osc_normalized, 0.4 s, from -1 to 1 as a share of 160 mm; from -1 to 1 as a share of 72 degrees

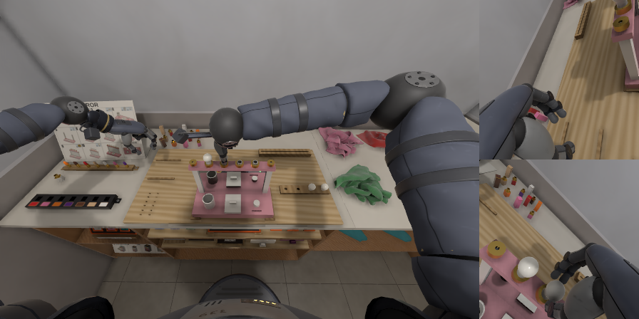R 493 54 1067, 0 -1 -100, 99 16 0, 30, tips 14 24 125, 24 68 125, 6 69 125, -10 43 55, -22 42 51. L 563 357 1034, 1 0 -100, -64 77 0, 35, tips 16 -22 124, 23 -72 125, 6 -72 125, -10 -40 66, -21 -39 59. Base. Head 0 48. Camera 129 0 1455, 67 0 -74, 0 -100 0

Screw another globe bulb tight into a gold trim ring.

[-0.006, -0.005, 0.000, -0.001, 0.003, 0.552, 0.37, 0.000, 0.000, 0.000, -0.001, 0.010, 0.001, 0.000, 0.000, 0.000, 0.003, -0.002, 0.009, 0.000, 0.000, 0.000, 0.000, 0.000, 0.000, 0.000, 0.000, 0.000, 0.27, 0.000, 0.000, 0.000, 0.000, 0.000, 0.000, 0.000, 0.000, 0.000, 0.000, 0.000, 0.000, 0.000, 0.000, 0.000, 0.000, 0.000, 0.000, 0.000, 0.000]
